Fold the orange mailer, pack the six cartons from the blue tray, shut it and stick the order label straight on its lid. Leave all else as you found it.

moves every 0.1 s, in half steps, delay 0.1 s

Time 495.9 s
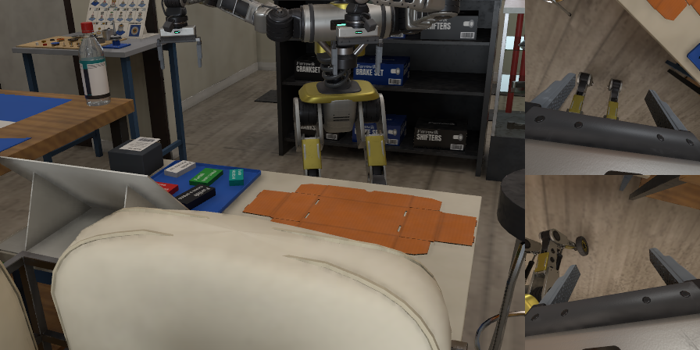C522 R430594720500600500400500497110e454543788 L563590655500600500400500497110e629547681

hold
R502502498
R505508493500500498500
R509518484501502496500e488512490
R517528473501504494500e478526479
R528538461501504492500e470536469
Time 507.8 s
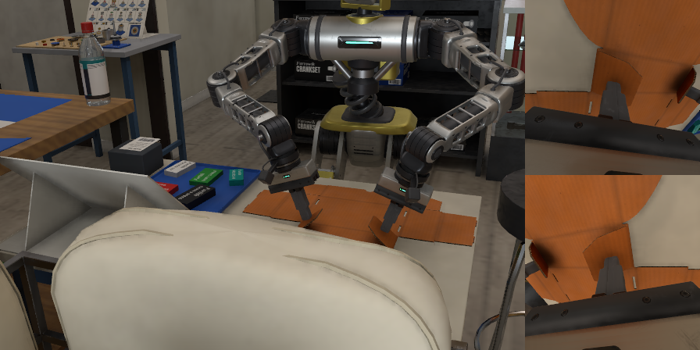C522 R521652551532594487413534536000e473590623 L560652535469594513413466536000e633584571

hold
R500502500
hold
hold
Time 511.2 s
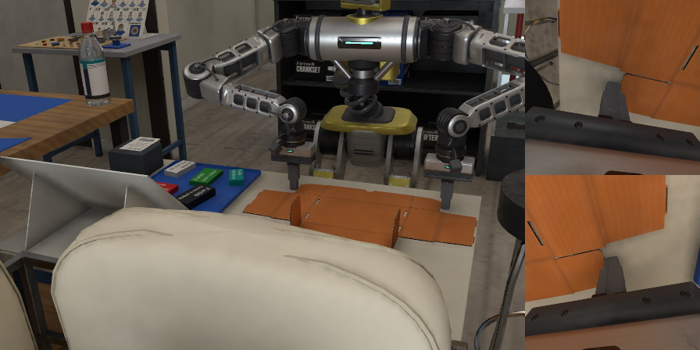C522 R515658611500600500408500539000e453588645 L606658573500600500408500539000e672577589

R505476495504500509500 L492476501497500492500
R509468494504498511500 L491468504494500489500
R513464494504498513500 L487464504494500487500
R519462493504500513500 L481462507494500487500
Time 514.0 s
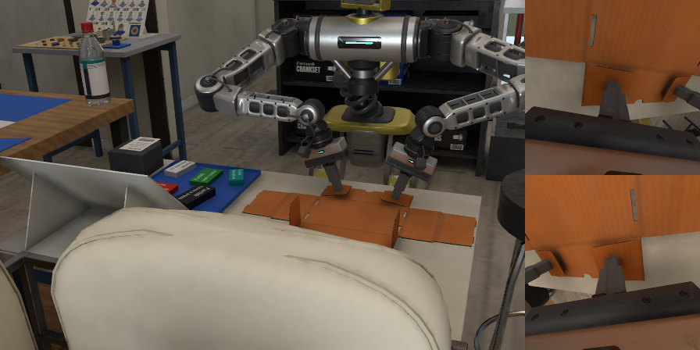C522 R544654599531594487413534537000e462595637 L578655585469594513413467536000e664582583

R504428497506490521500 L492430491492494479500e467464471
R506420499509478527500 L486424480494484475500e451458464
R511442502504454524500 L478448453495460474500
R515476505499432518500 L471480428498438478520
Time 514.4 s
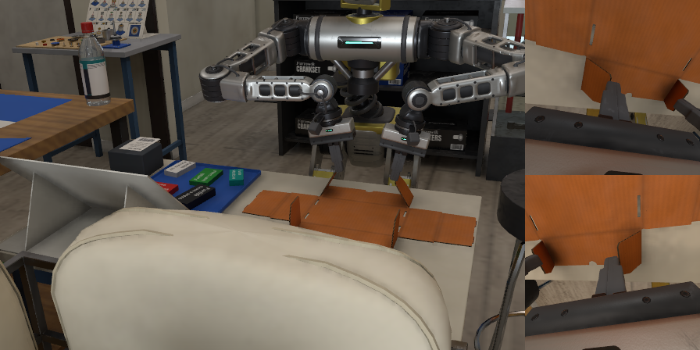C522 R545639598517598494405518526000e467586627 L576640581483598506406482529000e658575578

R515496505498424514500 L469500416500428480500
R515498505498422513500 L469508416499426484500
R515500505498422513500 L475514427500424486500
R517502505498422511500e534480474 L484522442500424490500
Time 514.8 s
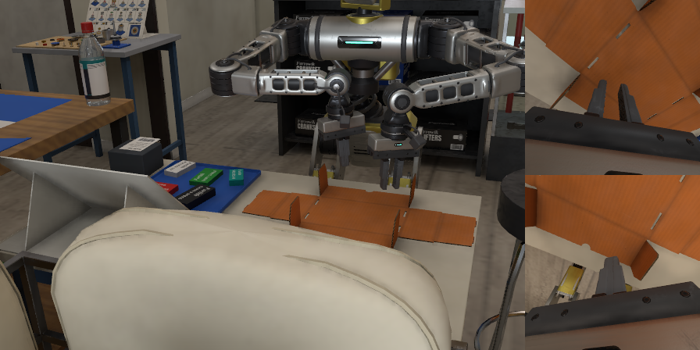C522 R548638600507600500405507470000e474581620 L569640563496600501403497476020e644574572

R532512507498424511500e543486470 L492530457499424494500
R546524508497428509500e557498468 L501536469498422498540
R565540509499438504500 L504542475498422500540e494516501
R577550511500450500500 L504548477500428500540
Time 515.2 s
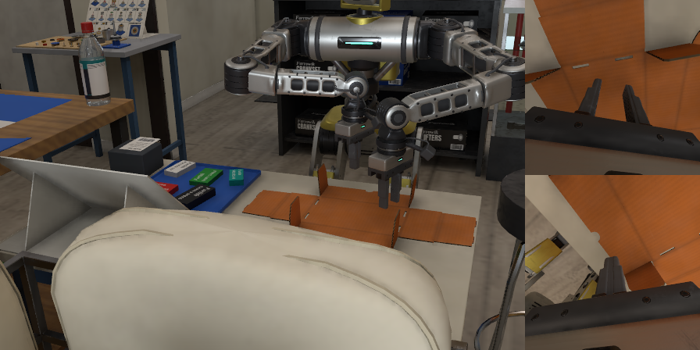C522 R556641601500600500435500424000e483579613 L568647555500600500433500426050e637578570

R577556509500460500500 L503548483500448500540
R564558507498468500500 L503548491498472500529
R539552503498480498500 L502540498498488500500
R516542501500490498500 L500532500
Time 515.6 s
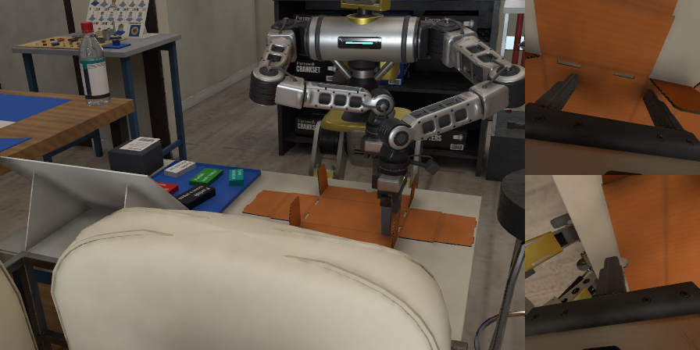C522 R571654603500600500459500409000e499585609 L569657552501600500461500408103e635582571

R504524499 L500524500
hold
L500524502
hold
hold
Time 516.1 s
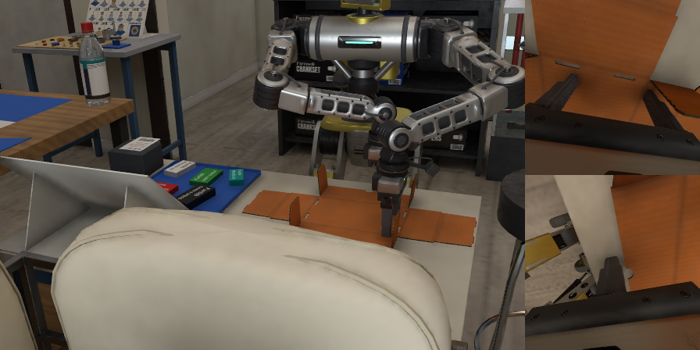C522 R572658603500600500462500408000e502588609 L569657552500600500461500408104e635583571

hold
R497500492
R496500489
R496498487
R494496487
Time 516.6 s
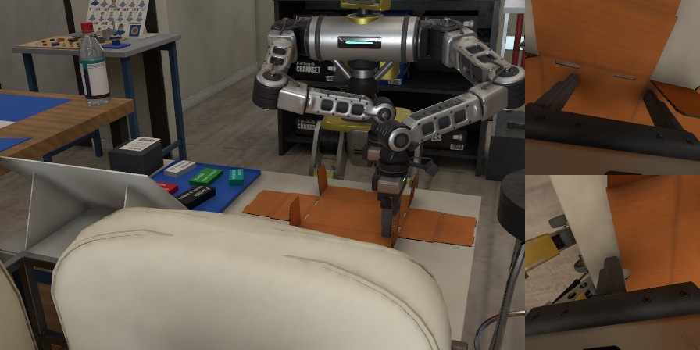C522 R572658602500600500462500408000e501588609 L569657552501600500461500408104e635583571

R494490489504500499500
R496480489506500497500
R494472487508500497500
R493468483508500497500
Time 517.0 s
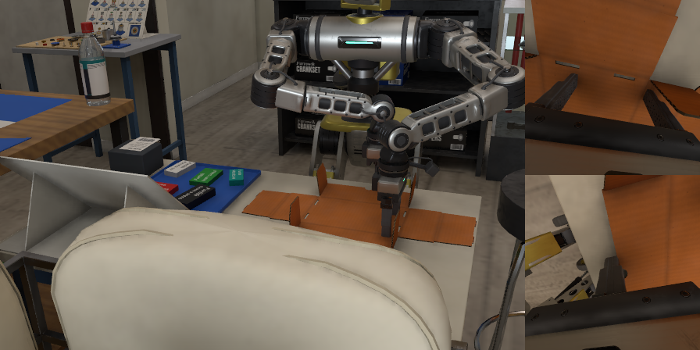C522 R571655601502600504462504408000e500587609 L569657551500600500462500408104e635583571

R492468477508502497500
R492468477506502497500
R498476488498500500500
R503492508489500504540
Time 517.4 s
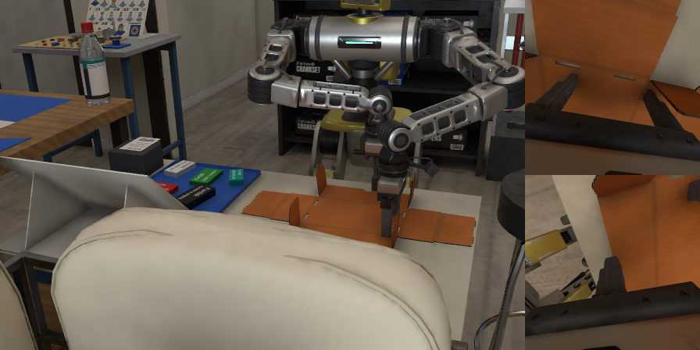C522 R570648598504599509461510408000e498585609 L568657551500600500462500408103e635583571

R496512491477500510540
R486528464470500513540
R486538464472500513538
R492538479477500510500e514502498
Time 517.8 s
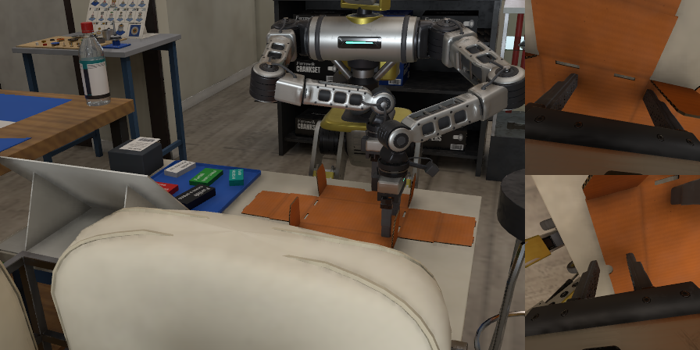C522 R568651594497600491462491408058e500583608 L568657551500600500462500408103e635583571

R496524491e510500498
R499508496496500501500
hold
hold
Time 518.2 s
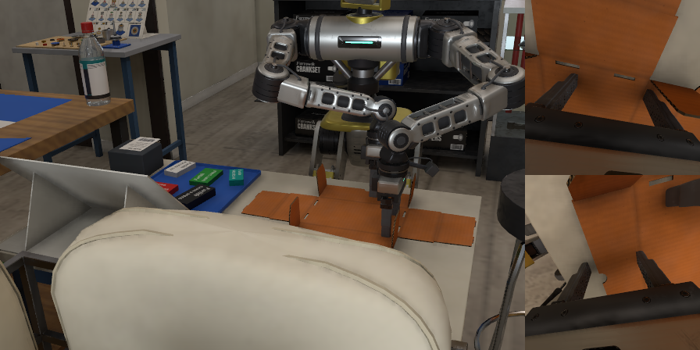C522 R568655593493598483462482409072e502583608 L568657551500600500462500408103e635583571

R494502491
R491502485
R493500485500498500500
R496498487
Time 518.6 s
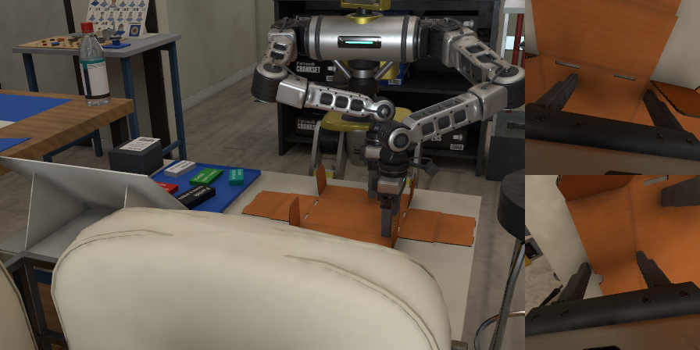C522 R567655591493598483462482409072e501583608 L568657551500600500462500408103e635583571

R494488487502500498500
R493474483503500493500
R490468477502500486500
R489466472497500474500
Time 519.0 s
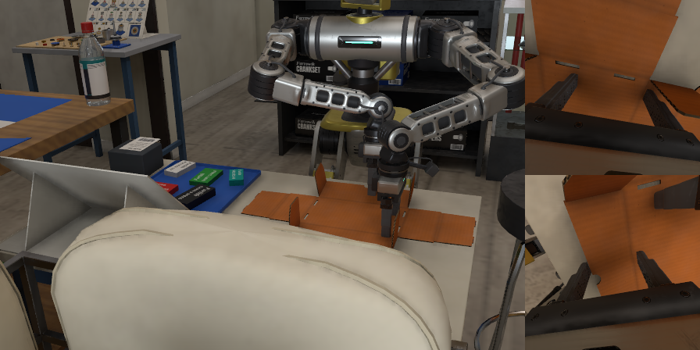C522 R566652590498599486463486408073e499582608 L568657551500600500462500407103e635583571

R486468468492500469500
R490474475494498467500
R493482481494496468500
R493490481497498472460
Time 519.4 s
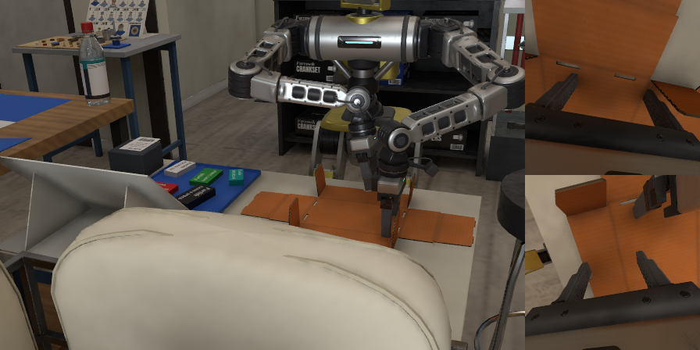C522 R564645584520596483461492408072e486582613 L568657551500600500462500407104e635583571

R497498484502498479460
R500506490505498485460
R501506496505498491461
R500506498
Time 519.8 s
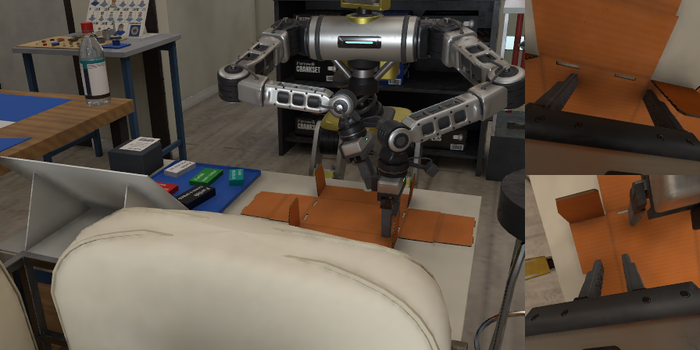C522 R563645582534593485462499408015e479585617 L568657551500600500462500407104e635583571

R500512498
R500518498
hold
hold
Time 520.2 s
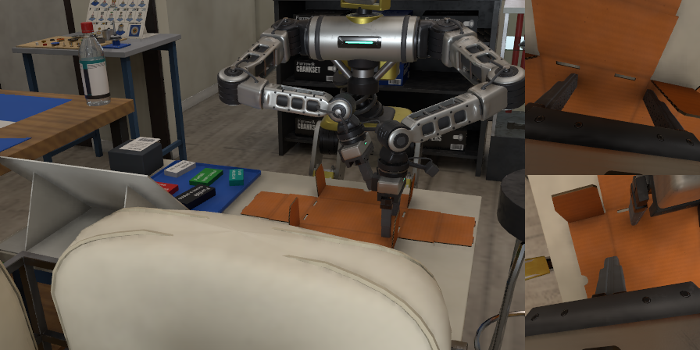C522 R563647582535593485462500407000e478587618 L568657551500600500462500407104e635583571

hold
R507506519506500509500e516490487
R516512542510500521500e534486476
R525514563514500532500e559486465
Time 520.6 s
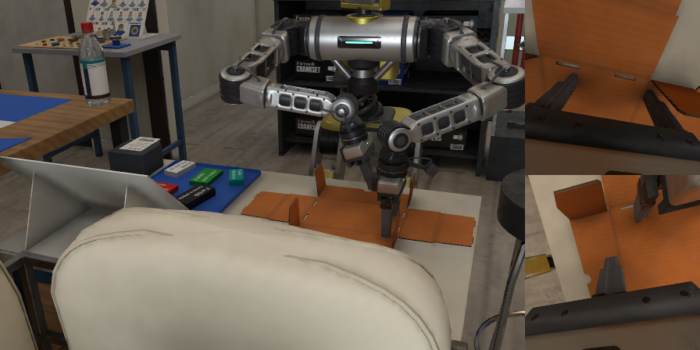C522 R564648585530594488462500407000e480586617 L568657551500600500462500407104e635583571

R528516576515498538500e579488462
R525524573514498536500
R520530555513500530500
R511534528509500517500
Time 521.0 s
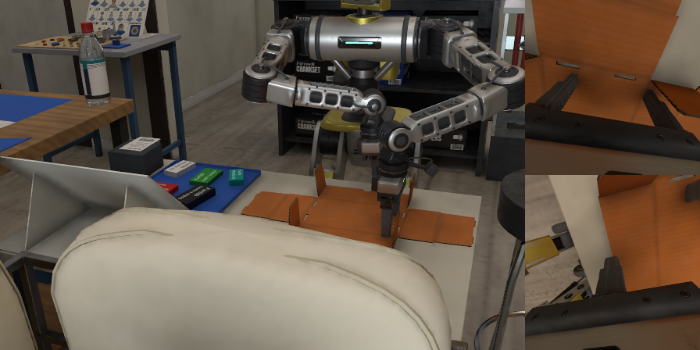C522 R570652600505600497463499407000e494584610 L568657551500600500462500407104e635583571

R503532508
R497520494
R496508489
R496502487500500500500
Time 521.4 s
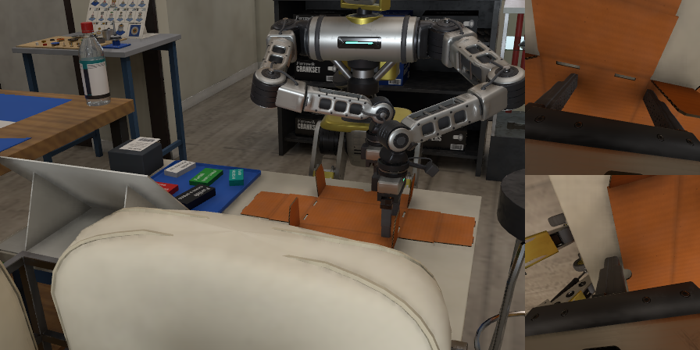C522 R570657602500600500463500407000e500587609 L568657551500600500462500407104e635583571

R496500489498500500500
R496498491487500504500
R497496492475500510500
R496492491470500513500
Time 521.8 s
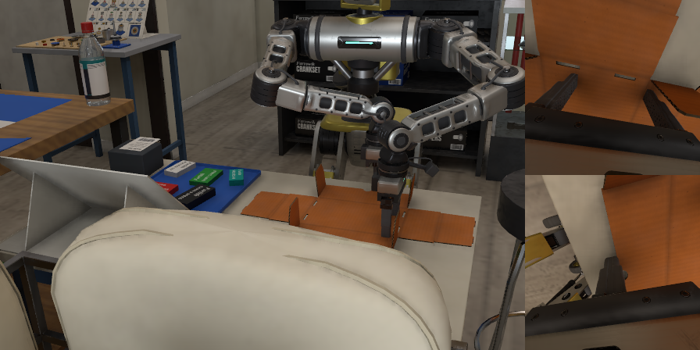C522 R570657600498600494463493407000e500586609 L568657551500600500462500407104e635583571

R496490491470500513500
R496484487472500511500
R493480483473500511500
R490474479483500507500e511474494
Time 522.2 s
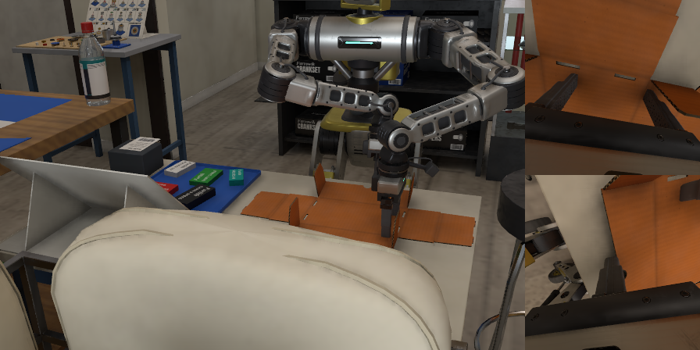C522 R570654600490596473465471411000e505583607 L568657551500600500462500407104e635583571

R490472477494502503500e497476496
R499480494508502497500e490488500
R506492511517500493540
R500496500517500493540
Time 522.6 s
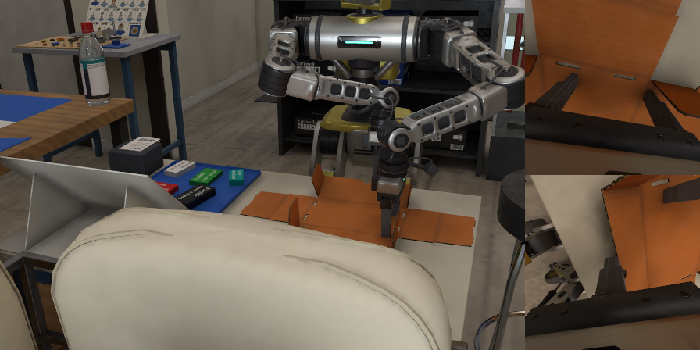C522 R569650599489596474464472411000e506579607 L568657551500600500463500407104e635583571

R490496477513500494540
R486496466509500496535
R488498468508500497500
R492500479
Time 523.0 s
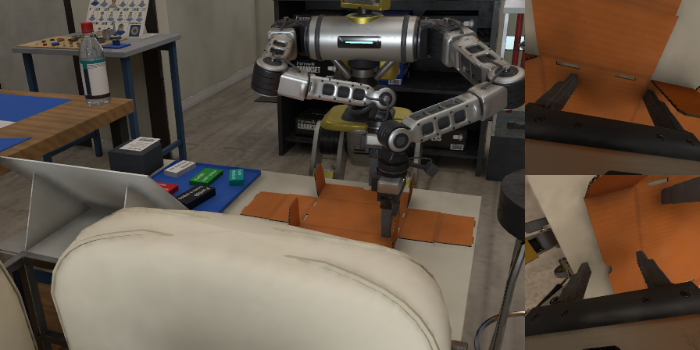C522 R567649594493598483463481409072e501579607 L568657551500600500463500407104e635583571

hold
hold
hold
hold
R499514496
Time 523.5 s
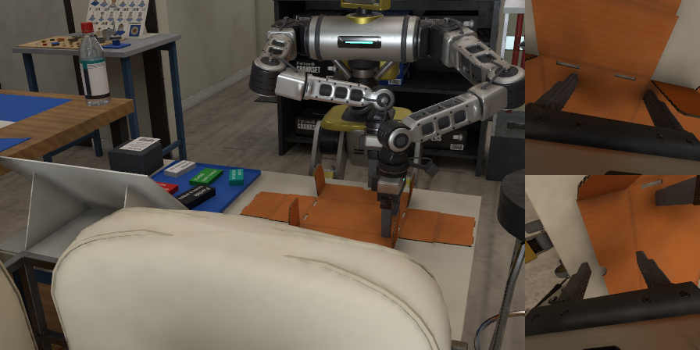C522 R567649593494598484463482409072e500579608 L568657551500600500463500407104e635583571

R499526492
R497532492
R496528491500498500500
R496518491
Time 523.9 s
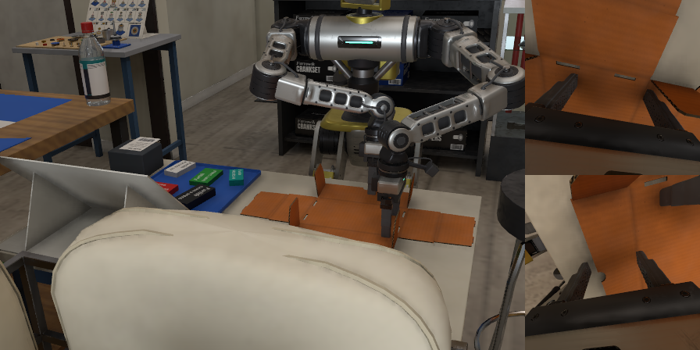C522 R566654592494598484463482409072e500582608 L568657551500600500463500407104e635583571

R496508491
R496502489
R496498489498500500500
R496484489491500504500
